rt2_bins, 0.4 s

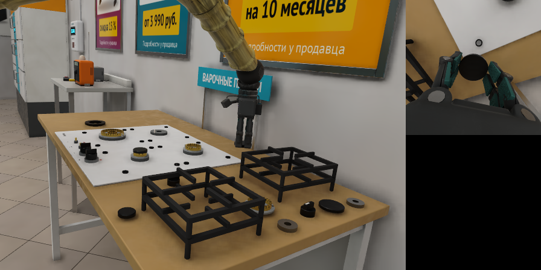R 896 -460 73, 1 0 -100, 77 64 0, 58. Base. Camera 69 -1113 344, 68 70 -24, 73 -68 7

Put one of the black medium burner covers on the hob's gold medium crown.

0 87 191 128 128 128 128 146 128 128 128
